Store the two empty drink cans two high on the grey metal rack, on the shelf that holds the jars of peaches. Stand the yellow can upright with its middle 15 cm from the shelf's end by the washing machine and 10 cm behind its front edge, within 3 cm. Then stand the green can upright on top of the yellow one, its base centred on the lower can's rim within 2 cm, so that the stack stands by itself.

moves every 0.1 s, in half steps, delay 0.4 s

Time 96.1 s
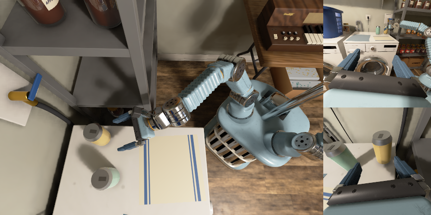C568 R460643280412542477474499597094e569634348 L652635214401507514515514598094e724624284

R438518497
R452512498
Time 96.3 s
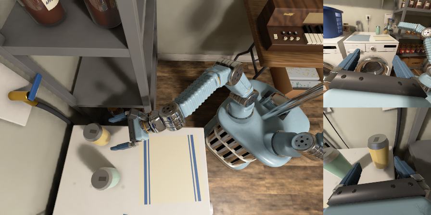C568 R454644282408536484482499598094e566636345 L652635214401507514515514598094e724624284

R468508498
R484500499
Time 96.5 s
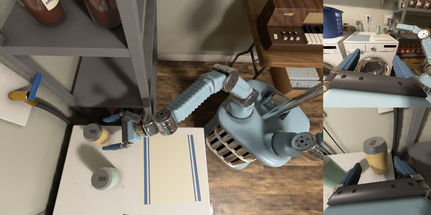C568 R447646282406532488488500599094e562640340 L652635214401507514515513598094e724624284

hold
hold
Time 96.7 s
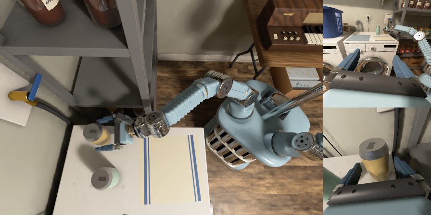C568 R440649281406531489489500599094e558646336 L652635214401507514515514598094e724624284

R502496502500500500472
hold
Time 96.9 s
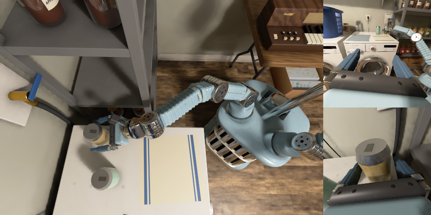C568 R436650281406531489489500599094e555649333 L652635214401507514515513598094e724624284

hold
R502498500
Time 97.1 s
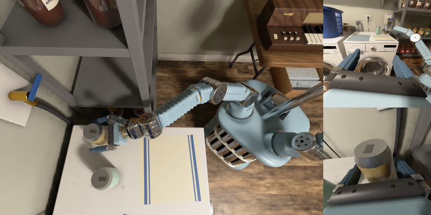C568 R435650281406531489489500599094e554651332 L652635214401507514515514598094e724624284

hold
hold
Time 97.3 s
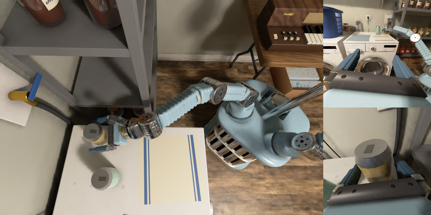C568 R436650281406531489489500599093e554650332 L652635214401507514515514598094e724624284

R500498500500500500497
R502496502
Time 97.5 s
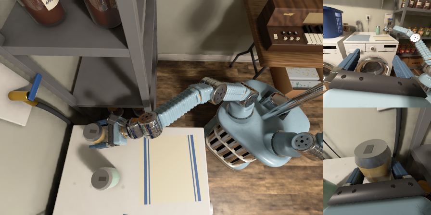C568 R436650281406531489489500599071e554651332 L652635214401507514515514598094e724624284

R510484501
R522470502
R546460505
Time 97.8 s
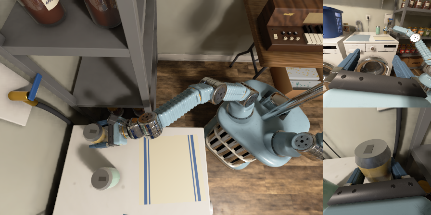C568 R436650281406531489489500599068e554650332 L652635214401507514515514598094e724624284

R569460509500502500500
R589468509
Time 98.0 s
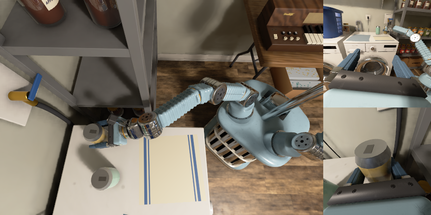C568 R436650281406531489489500599068e554651332 L652635214401507514515513598094e724624284

R599474509
R605482508
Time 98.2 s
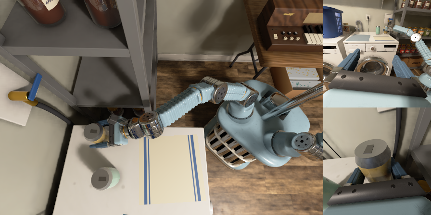C568 R437648281406531489488500599068e555649333 L652635214401507514515513598094e724624284

R609484510500502500500
R613488512
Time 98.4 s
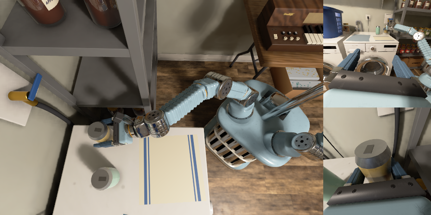C568 R441645281406531489489500599068e560643337 L652635214401507514515513598094e724624284

R616488517500502498500
R614488527500502498500
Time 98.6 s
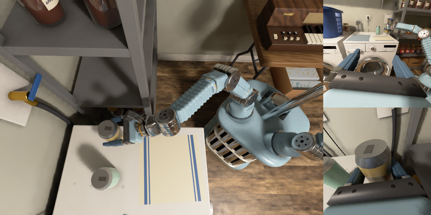C568 R453642282405531490489500599068e566636342 L652635214401507514515513598094e724624284

R609490540500504498500
R601492557
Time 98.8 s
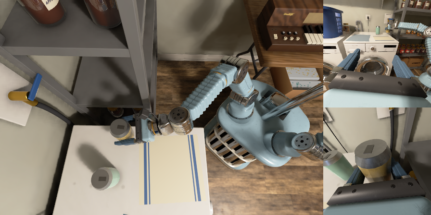C568 R463641283405530490489500599068e573631347 L652635214401507514515514598094e724624284

R592494571500504498500
R579494588500506498500
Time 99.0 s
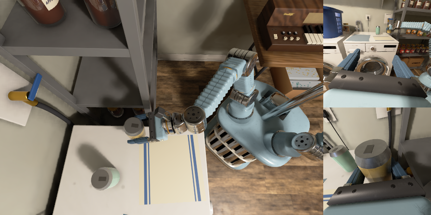C568 R475640284405530490490500599068e579627353 L652635214401507514515513598094e724624284

R567496597500506498500
R552496606500506498500
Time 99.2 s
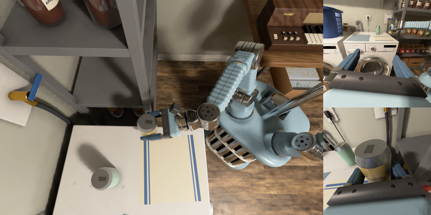C568 R485639288405530491491500600068e586624359 L652635214401507514515513598094e724624284

R540498611
R529500618500506498500
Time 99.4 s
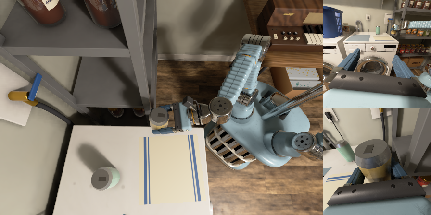C568 R494638294405530492492500600068e593622367 L652635214401507514515513598094e724624284

R519500619
R505502620500506498500
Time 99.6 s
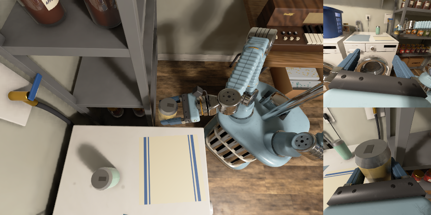C568 R501638303405530494494500600068e600622375 L652635214401507514515513598094e724624284

R489502617500506500500
R462506607500506500500
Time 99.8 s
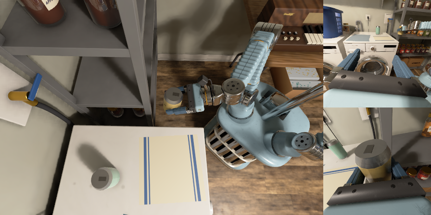C568 R505638311405530495495500600068e608622382 L652635214401507514515513598094e724624284

R439508595
R417508572502504498500
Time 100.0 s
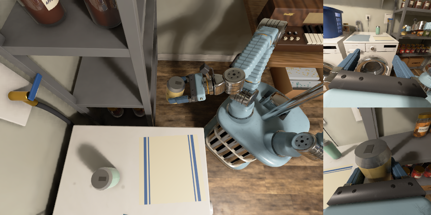C568 R507638325405531497496500600068e615624388 L652635214401507514515514598094e724624284

R402508554
R390508532
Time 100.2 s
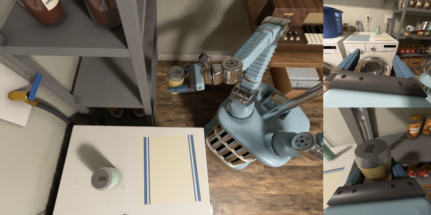C568 R507639337405531498498500600068e620626393 L652635214401507514515514598094e724624284

R387508519
R390508506
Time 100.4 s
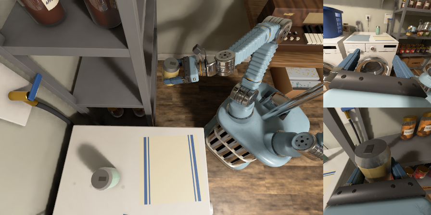C568 R501640346405531499499500600068e621627394 L652635214401507514515514598094e724624284

R396506502
R412504501
